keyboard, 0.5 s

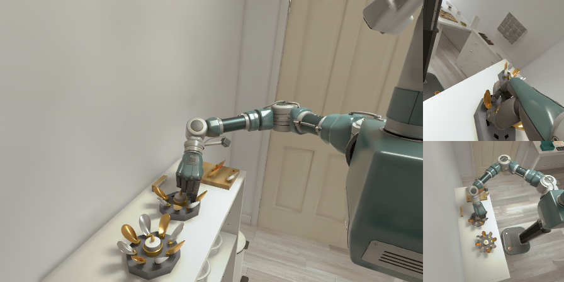R -30 451 667, -4 99 -16, -2 -16 -99, 8, tips 14 31 123, 16 64 125, 6 45 63, -10 42 56, -22 42 51. Camera 490, 2 36 93, 100 -6 0

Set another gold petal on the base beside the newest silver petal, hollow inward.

> a3 r2 w3 z8 thumb 0 -1 0
